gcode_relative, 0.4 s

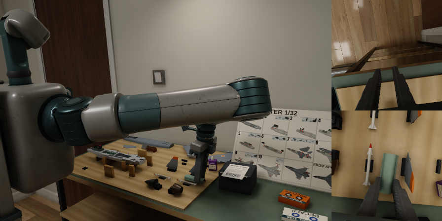R 519 -342 831, 1 17 -99, 100 -5 0, 26. L 496 433 888, 0 0 -100, 100 0 0, 24. Base. Camera -350 -816 1315, 80 57 -20, 57 -82 -6

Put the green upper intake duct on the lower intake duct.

T1 G91 G1 X0.0 Y2.9 Z65.6 A0.0 B0.0 C0.0 S21.3
